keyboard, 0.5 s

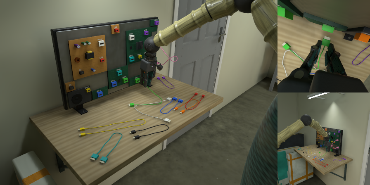R 46 509 1146, -12 98 13, 73 0 68, 22. Camera 589, 1 45 89, 100 -1 0

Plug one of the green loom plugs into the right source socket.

> a11 w4 x22
